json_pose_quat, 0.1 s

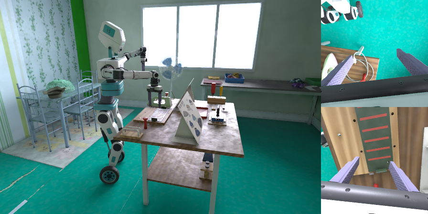R 467 -362 145, 1 0 -100, 82 -57 1, 88. L 334 361 310, 0 0 -100, 0 100 0, 128. Base. Camera 479 -2008 679, 2 95 -32, 100 -2 0
{"right": {"position": [0.467, -0.362, 0.145], "rotation": [0.002, 0.885, 0.465, 0.003], "gripper": 0.088}, "left": {"position": [0.334, 0.361, 0.310], "rotation": [0.002, 0.001, -1.000, 0.000], "gripper": 0.128}, "base": [0.000, 0.000, 0.000]}

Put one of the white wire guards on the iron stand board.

{"right": {"position": [0.447, -0.398, 0.144], "rotation": [0.002, 0.919, 0.394, -0.002], "gripper": 0.048}}
